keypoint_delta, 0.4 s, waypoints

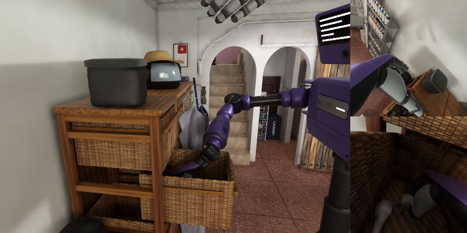R -1 766 1041, -16 94 -30, -94 -5 34, 51, tips 26 42 218, 41 119 219, 11 120 219, -18 75 98, -39 73 89. L 161 -191 678, -46 48 74, 64 -39 66, 168, tips 26 18 216, 37 -182 218, 7 -183 219, -22 -184 213, -49 -181 180. Camera 802, 0 25 97, 100 1 0

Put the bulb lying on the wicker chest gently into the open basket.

R500501501507501497495501502t500496500i500504500m500504500r500500500l500500501 L500500501500500499500500500
